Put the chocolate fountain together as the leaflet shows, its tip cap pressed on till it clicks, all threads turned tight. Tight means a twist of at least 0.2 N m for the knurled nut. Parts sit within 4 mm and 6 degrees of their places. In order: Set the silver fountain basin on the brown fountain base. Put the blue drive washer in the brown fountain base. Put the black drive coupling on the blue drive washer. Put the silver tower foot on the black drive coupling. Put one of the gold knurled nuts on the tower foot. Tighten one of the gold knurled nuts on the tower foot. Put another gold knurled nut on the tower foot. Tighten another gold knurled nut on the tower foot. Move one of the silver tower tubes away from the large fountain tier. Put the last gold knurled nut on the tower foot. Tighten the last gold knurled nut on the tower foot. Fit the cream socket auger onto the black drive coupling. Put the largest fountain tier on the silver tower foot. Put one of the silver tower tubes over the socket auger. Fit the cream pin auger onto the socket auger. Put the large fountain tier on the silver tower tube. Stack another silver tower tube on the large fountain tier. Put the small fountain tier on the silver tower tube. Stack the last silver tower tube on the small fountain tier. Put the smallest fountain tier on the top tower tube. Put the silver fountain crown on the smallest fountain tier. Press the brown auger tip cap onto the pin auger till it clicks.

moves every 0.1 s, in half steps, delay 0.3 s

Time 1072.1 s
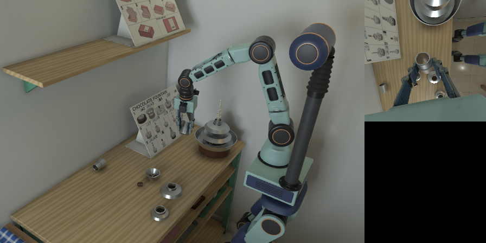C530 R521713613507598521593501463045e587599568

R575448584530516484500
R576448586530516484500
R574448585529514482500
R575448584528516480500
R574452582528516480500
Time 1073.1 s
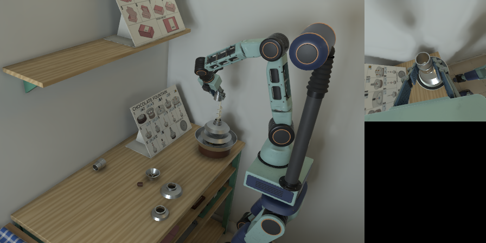C530 R560689654542572556580500440045e593597569

R498528501
R500508500
hold
hold
R496502502501500497500
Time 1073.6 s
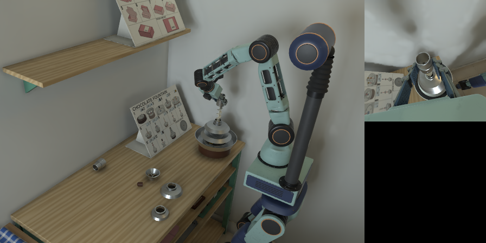C530 R563700658546567559579500439045e585600571

R495508503
R496524502501500497500
R498538501
R500546500
R499550498
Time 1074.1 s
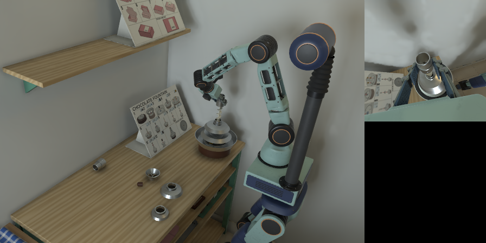C530 R563702658546566559579499439045e582601572

R500550500
R500548500
R500546500
R499538498
R499524498
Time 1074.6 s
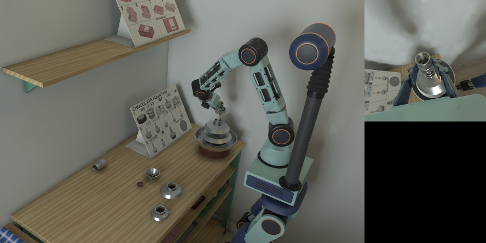C530 R563715658547566559579499438045e573606574

hold
hold
hold
R500500500
hold
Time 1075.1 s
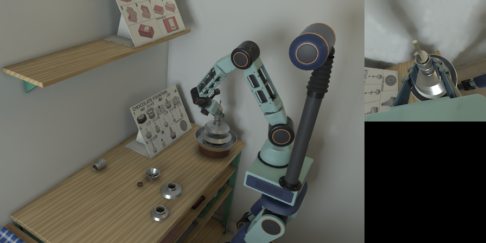C530 R562722658547566559579499439045e569608575

R501502502
R501506502
R501508502498500501500
R500508500
R500508500
R500510500
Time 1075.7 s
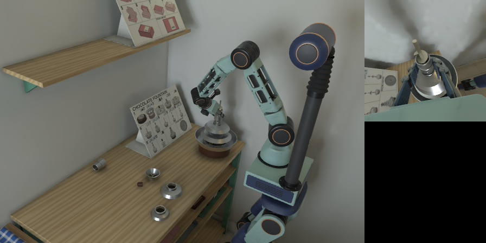C530 R563723659546566559579499439045e568609576

R500510500
R500510500
R500510500
R500510500
R500510500
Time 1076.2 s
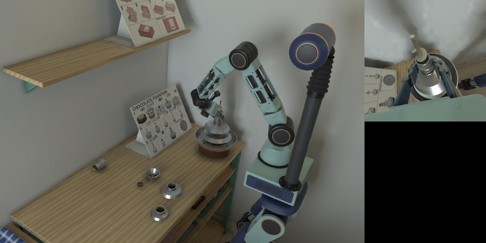C530 R563725659546567558579499439045e567610576

R500510500
R500500500
hold
hold
hold
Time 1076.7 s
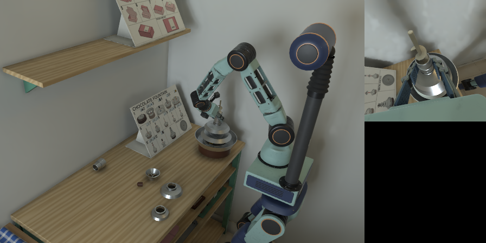C530 R563727659546566559579499439045e566611577

hold
hold
R500500500500500500525
hold
hold
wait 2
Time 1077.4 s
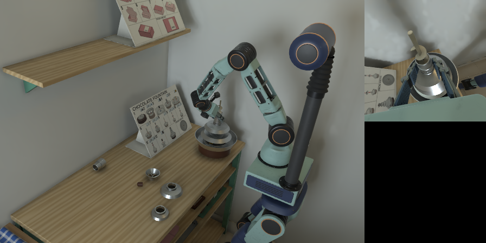C530 R563727659546567558579499439055e566611576

hold
R484488479500500500504
R467478456498494501500
R450490429491476505500
R443512413484456509500
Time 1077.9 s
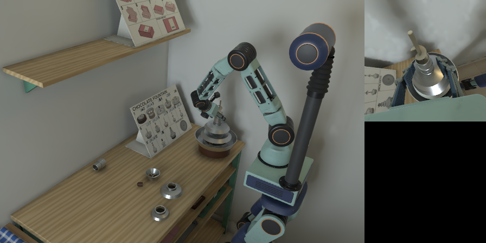C530 R563726658546567558579499438070e566611577

R437522402482446510500
R435526397479442507500
R434528395476442506500
R433530398475442504500
R435534397475442500500
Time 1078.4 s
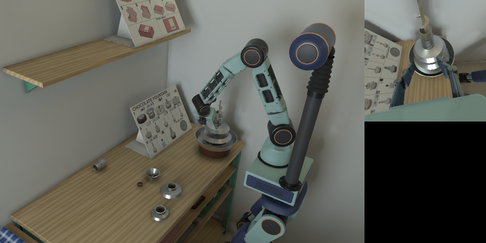C530 R547727636521576562595499469074e575604568

R437540400474442498500
R437544402475442496500
R437546400476442493500
R437550402476442490500
R440554407478442489500
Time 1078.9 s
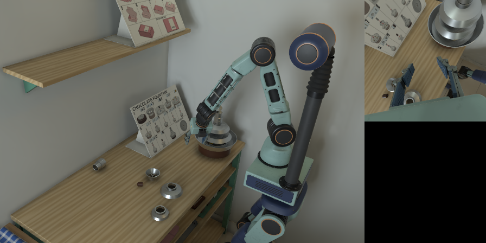C530 R530737609490588546597499524074e582600563

R439556405479442486500
R442558406480442484500
R446558413482446485500e436552562
R454556427486454487500e437556555
R470554453491470491500
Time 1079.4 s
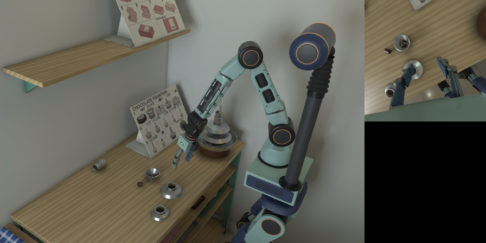C530 R512752579484597517566498575074e568608571

R487550480495486496500
R497532495
hold
hold
hold
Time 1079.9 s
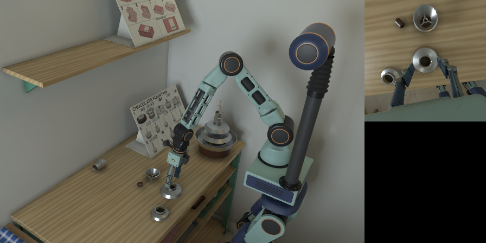C530 R505765568488599507546499589074e555620578

hold
R500500500
R500506500
R498518501
R498526501
R499528498
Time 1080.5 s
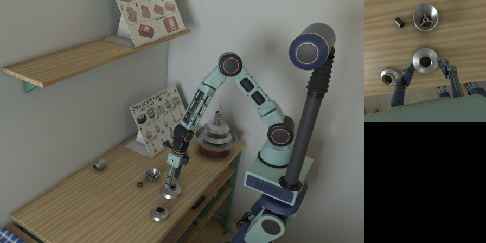C530 R505765568488599507547500588074e555620577

R500520500
hold
R500502500
hold
hold
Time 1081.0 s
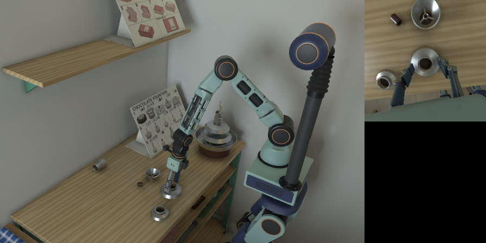C530 R504771568488599507547500588074e551623576

R501500502500500500463
hold
hold
hold
hold
hold
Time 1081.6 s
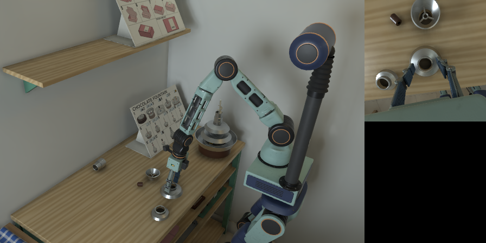C530 R505771569488599507547500588064e551623576

hold
hold
hold
hold
hold
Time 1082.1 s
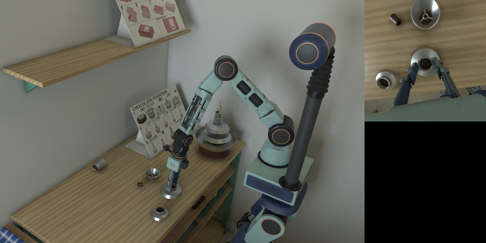C530 R505771569488599506547500588049e551623576

Re499496478
R499500498e500494462
Re498496462
Re499496464
Re500496466
R500494500e503494471
R502470504
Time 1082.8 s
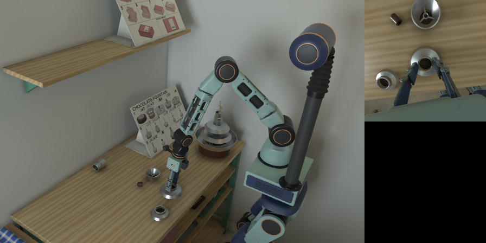C530 R505771568488599506547500588049e551622570

R506444511500502500500
R523422533500508500500
R537410555500514500500
R544406567500518500500
R544406569499518498500
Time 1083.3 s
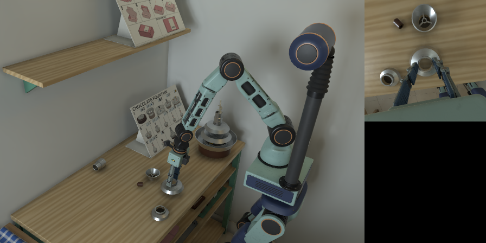C530 R507760572488599507549500587049e559614568

R545406569499518498500
R545404571499518498500
R544406569501516497500
R544404569502516499500
R544404569502518499500
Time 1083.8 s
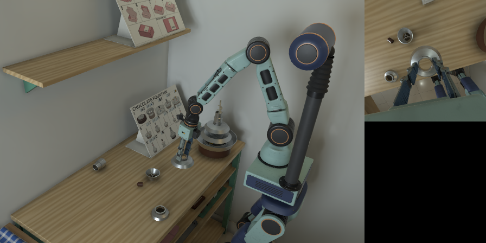C530 R517737588488599508561501579049e580602573

R544406569499518498500
R544404572499518498500
R544404572502518499500
R545406574502518499500
R548412576502518499500
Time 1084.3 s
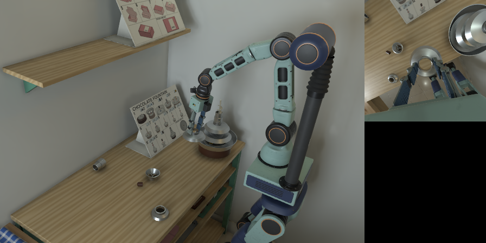C530 R531708609490599509574501567049e605594567

R553420585501518497500
R556434590501518497500
R560452597502520499500
R565470603502520499500
R569484606502518499500
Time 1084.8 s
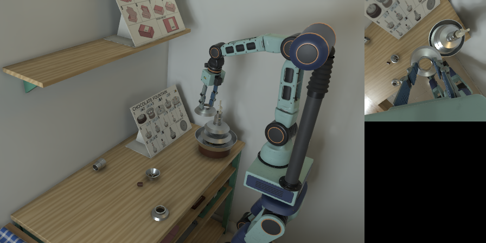C530 R545686630492599511584500554049e612594564

R565500603502516499500
R554524582502514499500
R537546560502510499500
R519562531
R505568509
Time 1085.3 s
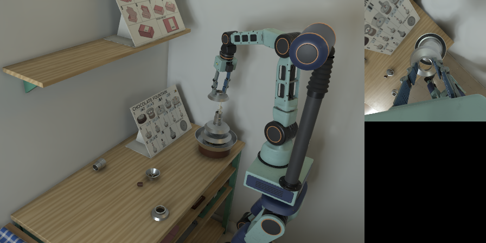C530 R561682654494599512591500541049e609594571

R499564498
R498554496
R499534498
hold
hold
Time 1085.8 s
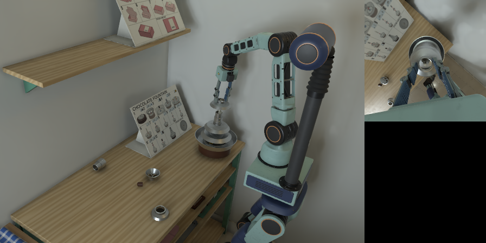C530 R565701660495599513593500538049e604596579

hold
R500502500
R500508500
R500520500499500503500
R500532500
R500536500
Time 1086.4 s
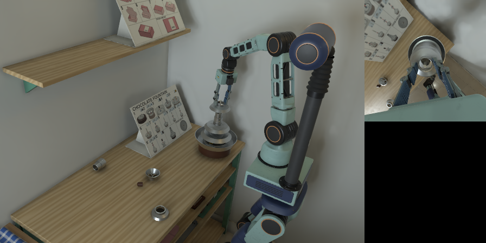C530 R565702660495599513593500538049e603596579

R500534500
R500518500
hold
hold
R500500500
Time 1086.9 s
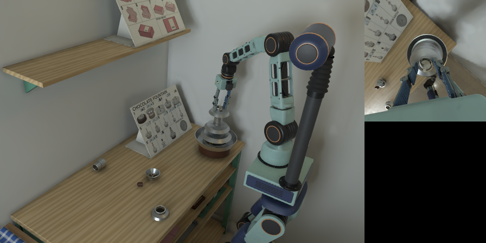C530 R564710660494599512593501538049e602597582

hold
R500504500501500497500
R499506498
R499508498
R500508500
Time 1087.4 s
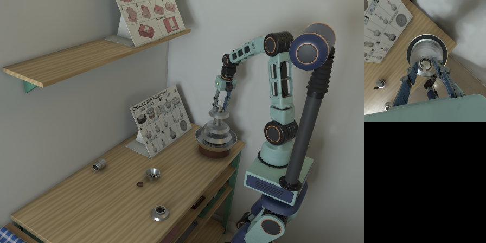C530 R564711660494599513593500538049e601598582

R498508501
R498510501
R500510500
R502510499
R500510500
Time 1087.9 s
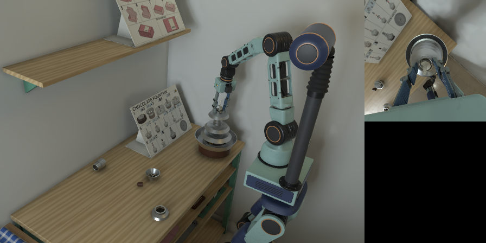C530 R564714660495599513593500538049e600598584

R500510500
R500508500
R500508500
R500510500
R500510500
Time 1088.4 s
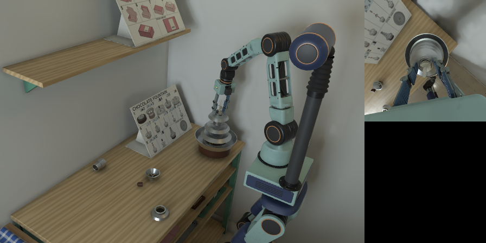C530 R564716660495599513593500538049e599598585

R500510500
R500510500
R500510500
R500508500
R500508500
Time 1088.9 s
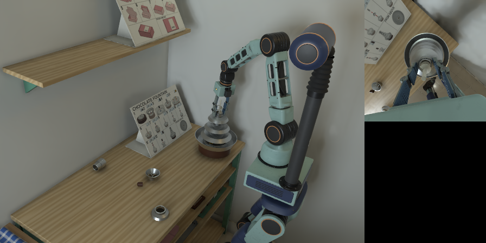C530 R564719660495599513593500538049e598599586

R500500500
hold
hold
hold
hold
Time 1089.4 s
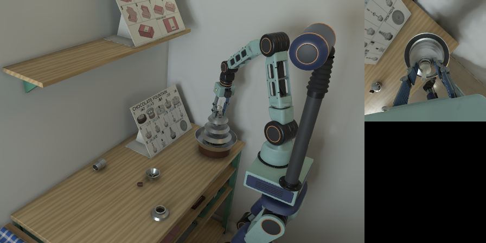C530 R564720660495599513593500538049e598599586

hold
R500500500500500500525
hold
hold
hold
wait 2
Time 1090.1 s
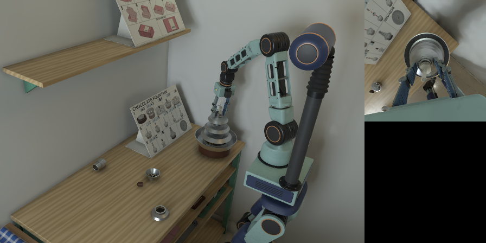C530 R564720660495599513593500538066e598599586

R500472500500500500509
R500440500
R501408497
R496392497
R469394489503496501500
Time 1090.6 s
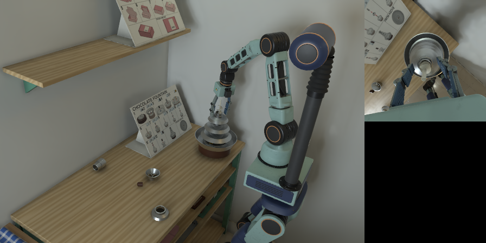C530 R564715660495599513593500538076e600598583

R438414479506492503500
R409452467512490505500
R389484460513486507500
R381500458513484507500
R380502459514484508500
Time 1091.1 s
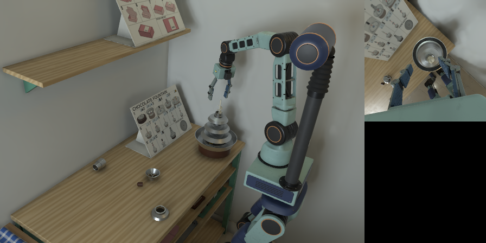C530 R555690657492598517591500541083e605595574

R381500458515486510500
R379500457515484510500
R379498457513484511500
R381500458513484511500
R380500456513484511500
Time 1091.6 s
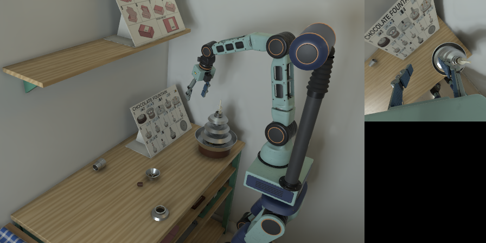C530 R523690646483594528585499553083e599596573

R380500456513484511500
R380498456514484513500
R380498456512484514500
R381500458511484512500
R380500459512484514500
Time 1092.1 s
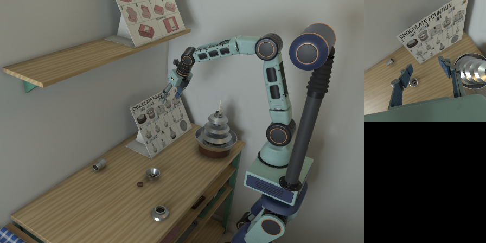C530 R493690635472589535577499564083e588599574

R382500459512484514500
R384498458510484515500
R382498459510484515500
R380498459510484515500
R381498458510484515500
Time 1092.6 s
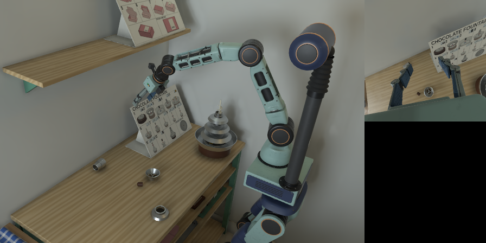C530 R458689622455580539565499576083e568608573

R381500458511484517500
R382508459510486518500
R390522462509486516500
R422560474506488511500
R460598490504494507500
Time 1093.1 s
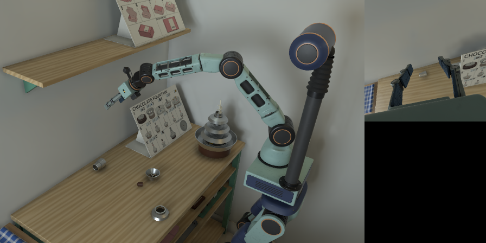C530 R428689612442571539555500583083e554620571

R484618500
R496624502
R502628504
R502630504
R501628502
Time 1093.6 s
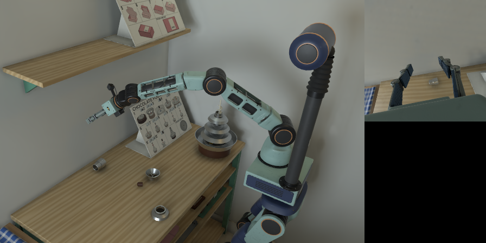C530 R410708605433565537549500587083e540636567

R500622500
R500618500
R500610500
R501586502
R502560499
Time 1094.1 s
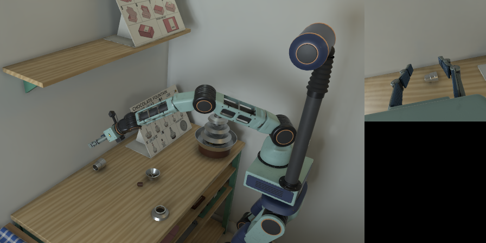C530 R410746606433565537549500587083e529659558

R502532499
hold
hold
hold
R502506499500492500500
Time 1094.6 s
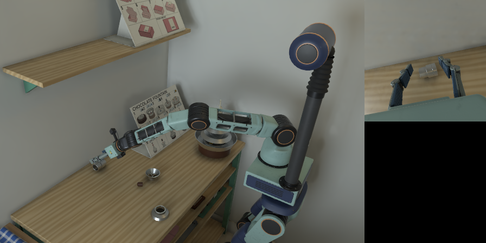C530 R411764606433564537549500587083e527670556

R504512500500484500500
R504520500500486500500
R502528499500492500500
R502534499
R500534500
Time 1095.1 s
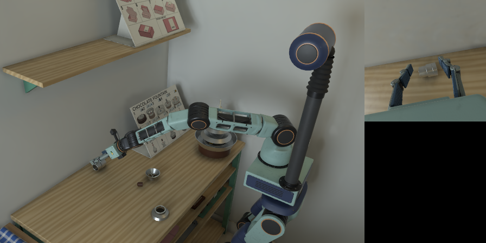C530 R411765606431564533542500591083e527670557

R499534498
R500532500
R500520500
hold
hold
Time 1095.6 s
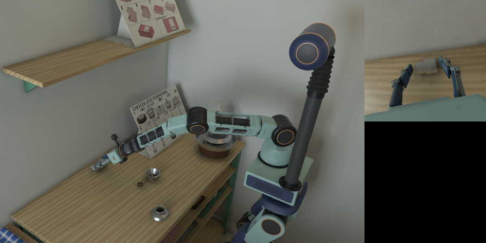C530 R411774605430564531540500591083e526678557

hold
R500500500500500500465
hold
hold
hold
hold
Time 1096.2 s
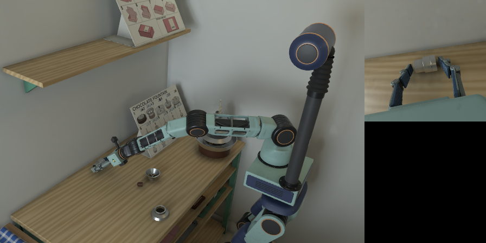C530 R411776605430564531540500591080e526679557

hold
R501500502
hold
hold
hold
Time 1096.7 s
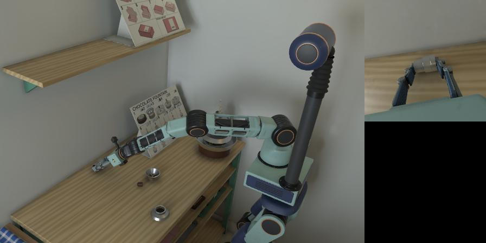C530 R411776605430564531540500592059e526679557

R507474501500496500500
R523452501500492500500
R561454503500478500500e512424475
R602472511500466500500e515430469
R625488516499458498500e514442488
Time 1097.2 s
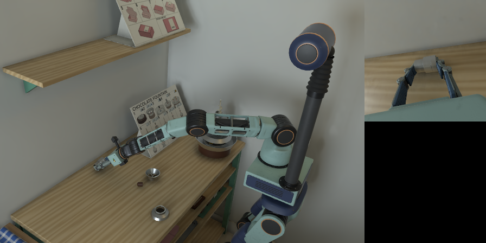C530 R412774606430564530540500592057e526677557

R626500513501456497500
R620512512499458498500
R608520510500462500500
R574532505500474500500
R540542503499486498500e491532521
